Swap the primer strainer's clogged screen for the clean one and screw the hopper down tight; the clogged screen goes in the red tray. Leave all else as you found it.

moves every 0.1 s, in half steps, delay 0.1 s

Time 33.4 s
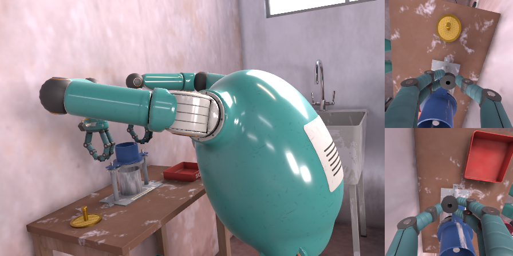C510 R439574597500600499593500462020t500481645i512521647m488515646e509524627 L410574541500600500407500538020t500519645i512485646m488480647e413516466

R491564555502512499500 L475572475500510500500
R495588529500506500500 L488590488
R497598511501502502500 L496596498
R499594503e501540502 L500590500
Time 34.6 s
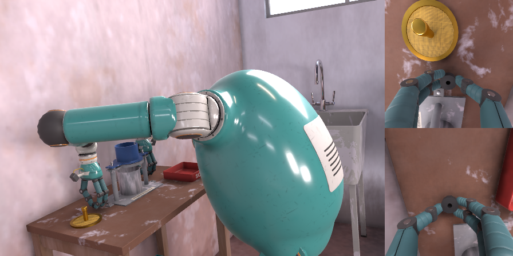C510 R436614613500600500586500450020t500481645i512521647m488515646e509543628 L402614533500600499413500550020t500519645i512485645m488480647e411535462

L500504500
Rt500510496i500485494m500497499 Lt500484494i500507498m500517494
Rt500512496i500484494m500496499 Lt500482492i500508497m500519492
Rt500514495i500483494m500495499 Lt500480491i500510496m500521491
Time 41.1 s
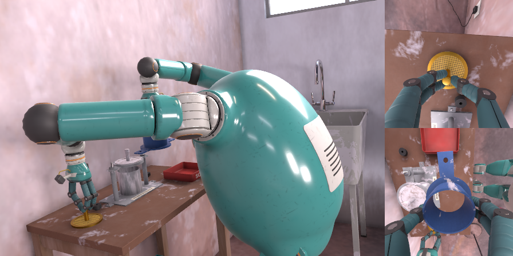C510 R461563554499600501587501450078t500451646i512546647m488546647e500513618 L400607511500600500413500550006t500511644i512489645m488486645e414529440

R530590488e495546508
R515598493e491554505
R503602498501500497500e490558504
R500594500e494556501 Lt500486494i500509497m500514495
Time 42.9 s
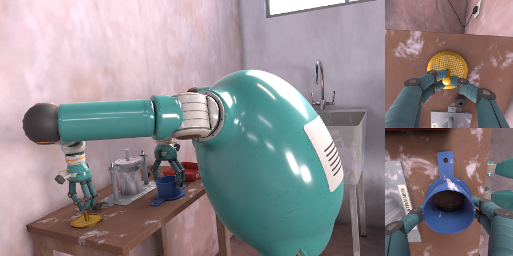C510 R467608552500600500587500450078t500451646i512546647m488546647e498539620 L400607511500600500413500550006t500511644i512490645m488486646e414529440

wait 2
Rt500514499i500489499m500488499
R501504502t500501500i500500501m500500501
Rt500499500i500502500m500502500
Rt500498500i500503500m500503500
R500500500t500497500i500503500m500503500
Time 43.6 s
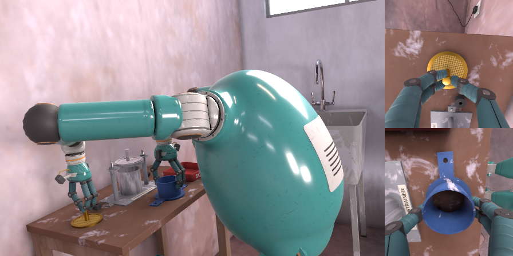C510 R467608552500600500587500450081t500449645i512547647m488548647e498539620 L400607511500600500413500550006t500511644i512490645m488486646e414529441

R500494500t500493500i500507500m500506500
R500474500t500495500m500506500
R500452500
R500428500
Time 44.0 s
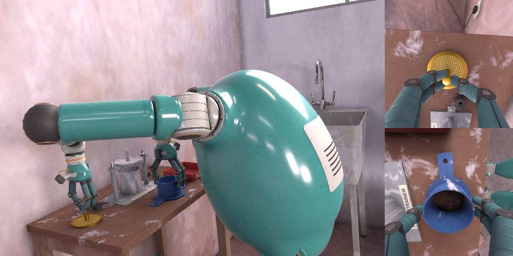C510 R467607552500600500587500450090t500445646i512552647m488552647e498538620 L400607511500600500413500550006t500511644i512490645m488486646e414529441

R500412500t500501500
R502400499
R498398501
R482402509e507440496
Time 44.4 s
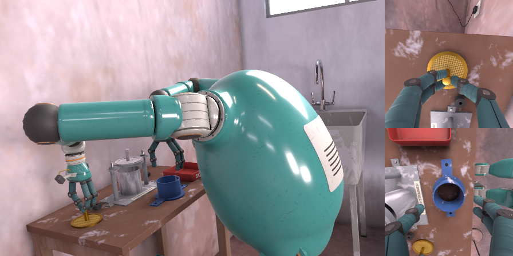C510 R467587552500600501587501450094t500444646i512555647m488555647e499527620 L400607511500600500413500550006t500511644i512490645m488486646e414529441

R463410516e505448492
R438436524e496472490
R418466534e486492485
R406488542500500500500e483500484 L500500500
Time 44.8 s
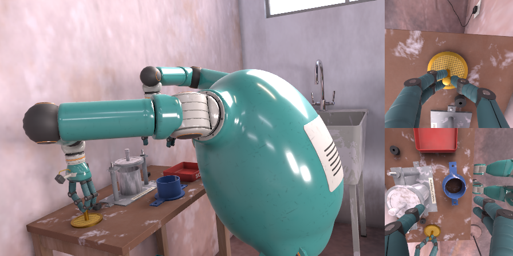C510 R459569555500600500587500450093t500444645i512555647m488555647e499517618 L400607511500600500413500550006t500511644i512490645m488486646e414529441

R402496544 Lt500486494i500510495m500514494
R406506542 Lt500487495i500509496m500513495
R414512536
R440530525 Lt500487494
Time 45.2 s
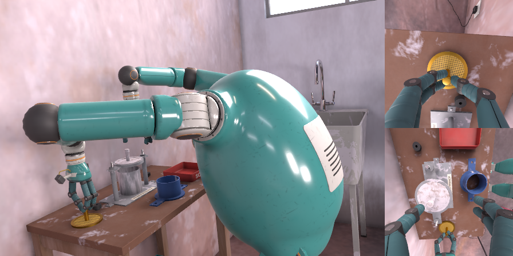C510 R438567564501600500587499450093t500444645i512555647m488555647e494518613 L400607511500600500413500550005t500511644i512490645m488486646e414529441

R469546514
R490542506
R498528501
R500516500
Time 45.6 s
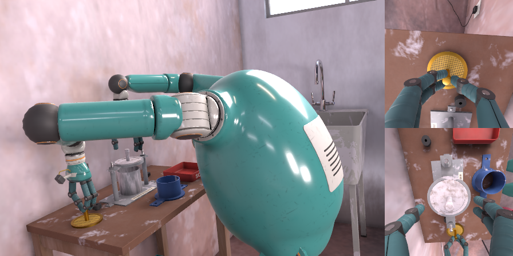C510 R430575568501600500587499450093t500444645i512555647m488555647e491523611 L400607511500600500413500550005t500511644i512490645m488486646e414529441

R499508498
R500504500
hold
hold
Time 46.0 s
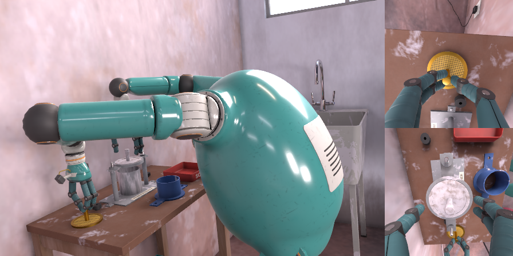C510 R430577568500600500587500450093t500444645i512555647m488555647e491524611 L400607511500600500413500550005t500511644i512490645m488486646e414529441

hold
R499498498t500508500i500493500m500493500 Lt500489495i500507497m500512495
R499494498t500512500i500489500m500489500 Lt500490496m500511496
Ri500489500m500489500 Lt500491496i500506497
Rt500507500i500489500m500489500 Lm500510496
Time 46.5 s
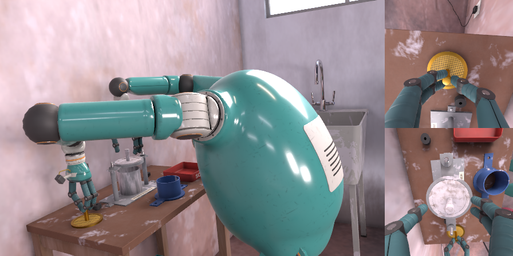C510 R430576568500600500587500450078t500453646i512547647m488547647e491524611 L400607511500600500413500550006t500511644i512490645m488486646e414529441

Rt500504500i500489500m500489500 Lt500492496i500505498
Rt500504500i500488500m500488500
Rt500505500i500488500m500488500 Lt500492497
Rt500511500i500487500m500488500 Lm500509497
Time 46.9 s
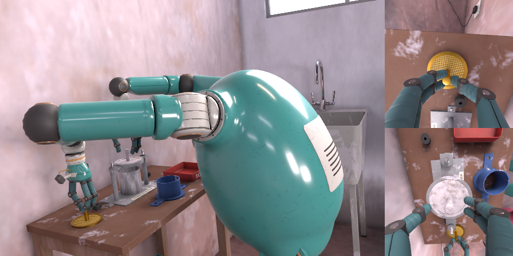C510 R430576568500600500587500450059t500458646i512534647m488535647e491524611 L400607511500600500413500550006t500511644i512489645m488486646e414529441

Rt500512500i500487500m500487500
Rt500512500i500487500m500487500
Rt500512500i500487500m500487500 Li500506498m500510496
Rt500512500i500493500m500494500
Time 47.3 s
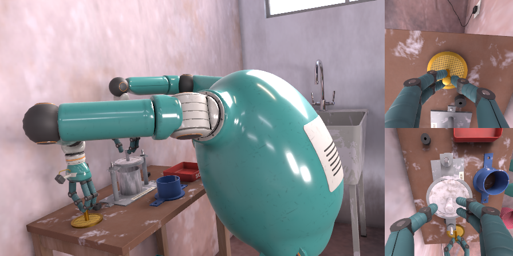C510 R430576568500600500587500450031t500472646i512520647m488520647e491524611 L400607511500600500413500550006t500511645i512489645m488486646e414529441

Rt500512500i500493499m500493499
Rt500504500i500497499m500497499
Rt500504498i500493498m500493498
Rt500509496i500489497m500488497 L500498500
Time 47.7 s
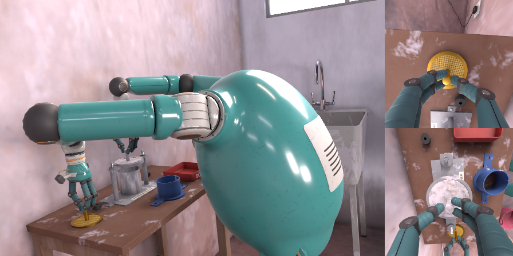C510 R430576568500600500587500450013t500483646i512512647m488513647e491524611 L400607511500600500413500550006t500511645i512489645m488486646e414529441

Rt500511495i500489496m500488496 L500482500
Rt500508497i500494498m500492497 L500462500
Rt500509496i500495498m500491496 L500438500500502500500
R500498500 L500418500t500490496m500511496e507460493
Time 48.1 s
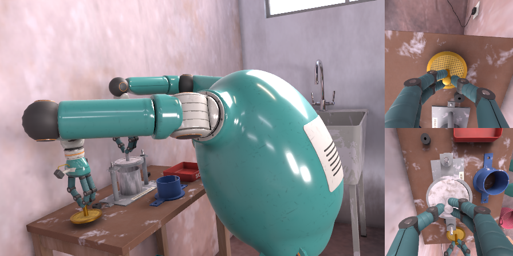C510 R430576568500600500587500450007t500484644i512506645m488510646e491524611 L400602511500600500413500550006t500511645i512490645m488486646e414527440

R500482500t500510496 L500402500t500488495i500507497m500512496e509454492
R503466501498502501500i500495498e506476501 L501396502t500487494i500509496m500513495e510456496
R516452511 L506398510t500486494m500514495
R534444524i500494498m500490496 L513400525i500510496m500515494
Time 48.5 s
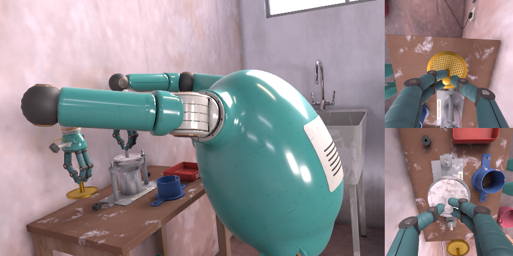C510 R430572568500600500586500449007t500484644i512506645m488510646e491522611 L400580511500600500413500550006t500511645i512490645m488486646e416518439

R558466542t500512495i500493497m500488495 L526424550500502500500
R576488554t500514495i500492497m500487495 L536446574
R583500562500500500500t500515494i500491496m500487494 L541470590
R583500562m500486494e584494561 L545488597
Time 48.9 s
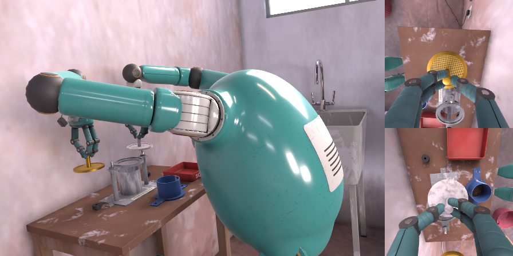C510 R441565576500600500586500449006t500485644i512506645m488510646e502518621 L405566521500600501414500551005t500511645i512490645m488486646e415512448

R583500559m500485494 L547498595e498494593
R583502559 L546500594e507488595
R580514557 L547500595e512492596
R576532554 L547500595
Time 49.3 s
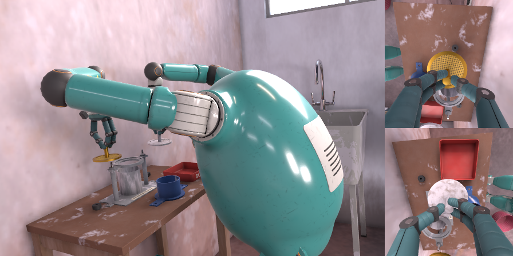C510 R459566589499600500586501449006t500485644i512506645m488510647e521518633 L415564542501600500414500551005t500511645i512490645m488487646e415511468

R568554550502500499500 L546502594
R560568543 L542504587
R553572540 L529520562
R548570536 L518538536
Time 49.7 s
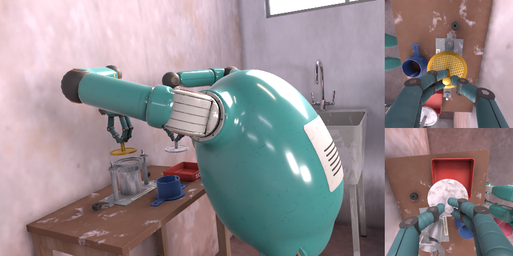C510 R475577600499600500586500449006t500485644i512506645m488510647e540521639 L425565563501600500414500551005t500511645i512490645m488487646e420511489

R533562522 L507538515
R516554511 L502526503
R505538504t500513494i500492497 L499514498
R501524502 L499508498
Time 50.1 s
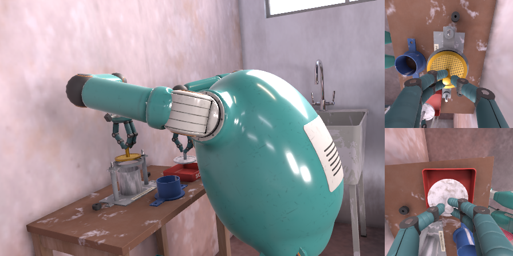C510 R482592606500600499586500449006t500485644i512506645m488510647e549526641 L427572568501600500414500551005t500511645i512490645m488487646e421515494

R500514500
R500508500
L500500500
hold
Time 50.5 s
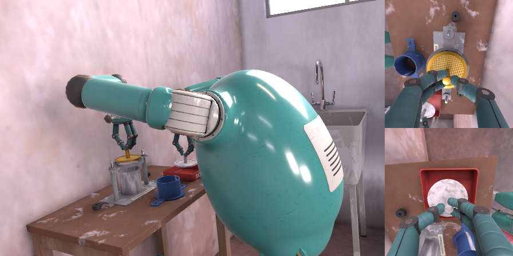C510 R482595606500600500586500449006t500485644i512506646m488510647e549528641 L427573568501600501414500551005t500511645i512490645m488487646e420515493

Rt500512495i500493497m500486494 Li500508496m500514494
hold
R500502500
R500516500 L500502500498498501500
R500534500502498499500 L498504501
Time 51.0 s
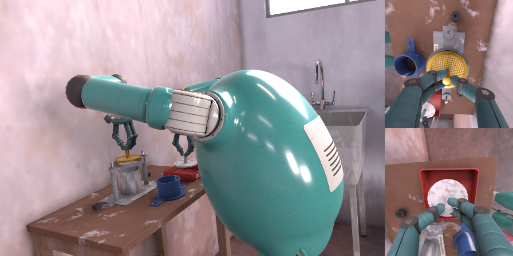C510 R482595606499600500586500449006t500485645i512506646m488510647e549528641 L427573568501600501414500551005t500511645i512490645m488486646e420515493

R500540500 L498504501
R499536498i500494497e493510500 L500504500
R500528500 L502506499
R500522500 L500508500
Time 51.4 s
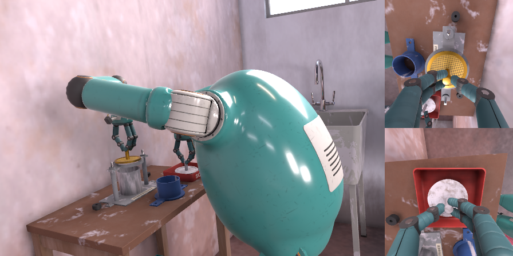C510 R482603606500600500587500450006t500485645i512506646m488510647e547531642 L427574568500600500413500550005t500511645i512490645m488486646e421516494

R502518499 L500510500
R500512500 L500508500
R500506500
L500504500
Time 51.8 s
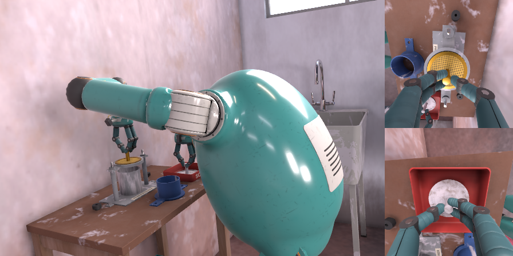C510 R482607606500600500587500450006t500484645i512505645m488509647e547533642 L427576568500600500413500550005t500511645i512490645m488487646e420516494

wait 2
Rt500507498i500497499m500493497 Lt500493497i500504499m500507498
Rt500501500i500500501m500499500 L500502500t500501500i500501500m500501500
Rt500499500i500502500m500502500 Lt500502500i500499500m500499500
R500502500t500497500i500503500m500503500 Lt500503500i500497500m500497500
Rt500496500i500504500m500504500 L500500500t500503500i500496500m500496500
R500496500t500492500i500514501m500511500 L500494500t500509500i500490501m500492500
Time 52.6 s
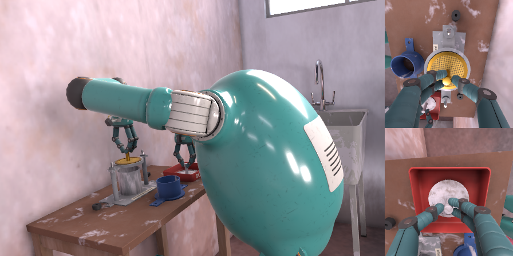C510 R482607606500600500587500450011t500482645i512507645m488512647e547533642 L427576568500600500413500550011t500514645i512488645m488484646e420517494

R500476500t500484500i500523501m500519500 L499474498t500517501i500479501m500483500
R501454497t500478500i500528501m500524500 L496456493t500523500i500475501m500478500
R497436483t500474500i500529500m500527500 L477458470t500520500i500480500m500482500
R491432466t500473500i500528500m500527500 L457470442
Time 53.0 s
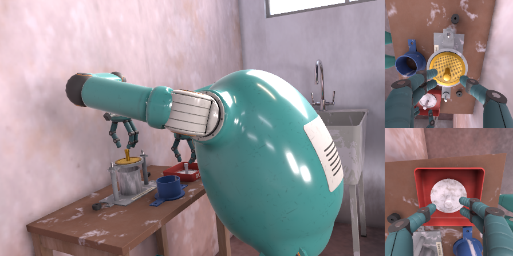C510 R482602606500600500587500450044t500467646i512527647m488528647e547531641 L427571567500600500413500550042t500529646i512471646m488470647e421514493

R480456437t500473500i500527500m500527500 L443486422i500495500
R474486412499500498500t500483499m500518499 L439496416
R472500402t500494499i500510499e409510481 L438502414t500501500
R471502400e403508473 L439506416
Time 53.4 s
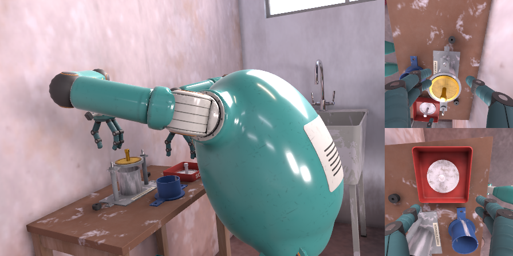C510 R478592590500600500587500450109t500435646i512561647m488561647e537529640 L414567550500600500413500550065t500541645i512459646m488459647e416513478

R471504400t500501500e404512465 L446528423
R472506402 L456552436
R472506405 L471580461
R473508411 L486598485
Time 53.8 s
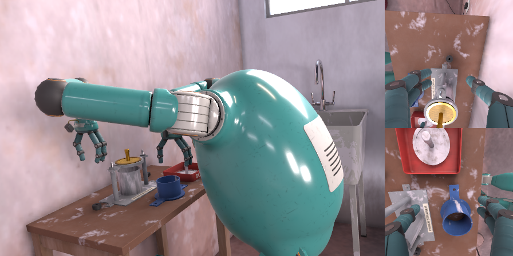C510 R472593569500600501587500450110t500436645i512563647m488563647e516531632 L403575534500600500413500550065t500542645i512459646m488459647e413516461

R478512427497500499500 L498604497e493540500
R485516446 L500600500
R491514463 L501584502
R494512478 L501566502
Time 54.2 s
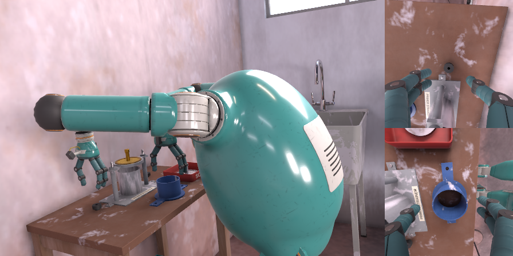C510 R468596554500600500587500450110t500436645i512563647m488563647e501535622 L402597533500600499414500550065t500542645i512459646m488459647e412525460

R495508489 L500544500
R499504494 L500528500
L500516500
L500510500
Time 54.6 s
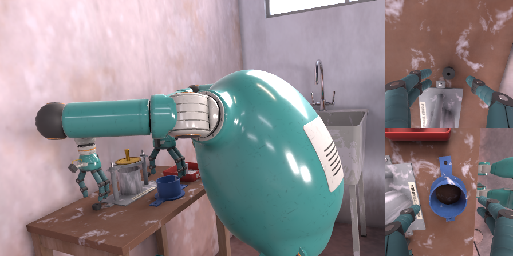C510 R467597551500600500587500450110t500436645i512563647m488563647e498536620 L402606533500600500414500550065t500542645i512459646m488459647e411530461

hold
hold
hold
R501518502t500509500i500491500m500491500
R499534503t500513500i500488500m500488500
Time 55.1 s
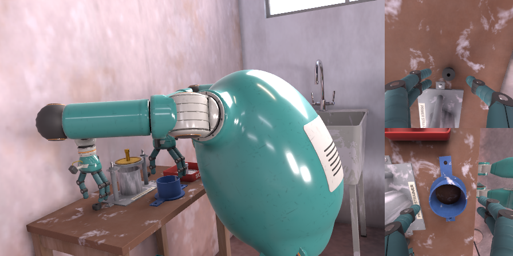C510 R467597551500600500587500450110t500436645i512563647m488563647e498536620 L402607533500600500414500550065t500542645i512459646m488459647e411531461

R499540503i500488500m500488500
R500538500t500507500i500488500m500488500
R500530500t500504500i500495500m500495500
R500518500t500504500i500495500m500495500
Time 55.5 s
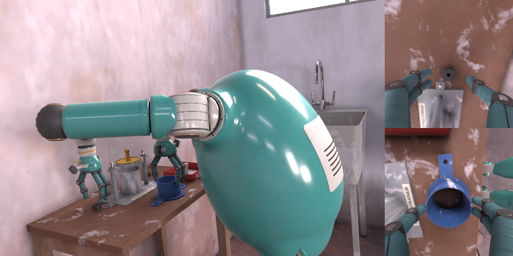C510 R467604552500600500587500450086t500447645i512551646m488551647e499541620 L402607533500600500414500550065t500542645i512459646m488459647e411531461

R500508500t500498501i500496500m500496500
R500504500t500509501i500488500m500488500
Rt500521499i500481498m500480498
R498498501t500526498i500481498m500480498
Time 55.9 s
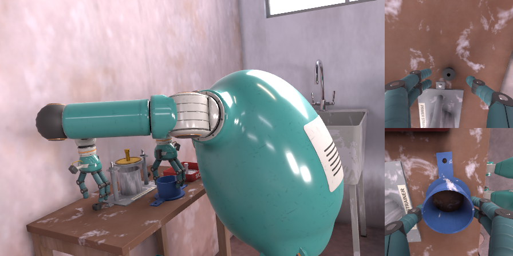C510 R467608552500600500587500450079t500448646i512544647m488545647e499543620 L402607533500600500414500550065t500542645i512459646m488459647e411531461

R498484501t500528497i500476497m500476497
R500464500t500530496m500475497e497470499
R502438499
R500420500t500528496m500476497
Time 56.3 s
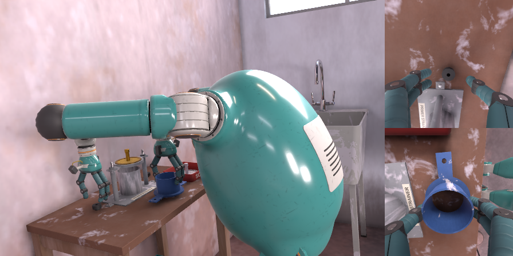C510 R467602552500600500587500450077t500450646i512544647m488544647e499540620 L402607533500600500414500550065t500542645i512459646m488459647e411531461

R500406500
R499398498
R497396499
R492396502t500526497i500478497m500477497
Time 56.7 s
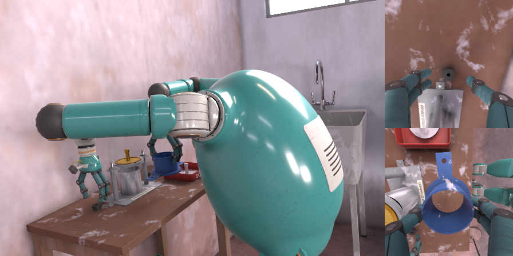C510 R467582552500600500587500450077t500450645i512544647m488544647e499528620 L402607533500600500414500550065t500542645i512459646m488459647e411531461

R476402510
R457414517i500479497m500478497e500452488
R434438527t500525497e492468484
R418458534501500502500e486484481
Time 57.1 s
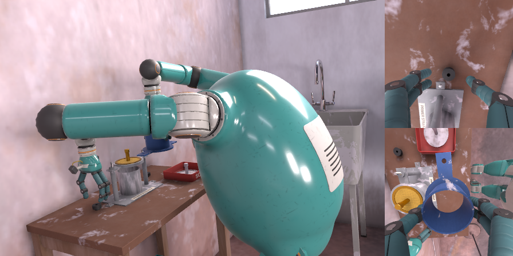C510 R460562555500600500586500450078t500449645i512544647m488544647e499517618 L402607533500600500414500550065t500542645i512459646m488459647e411531461

R408480538t500525498e479496478
R405494540501502502500e474502474
R408506541e473506472
R416512535501502502500
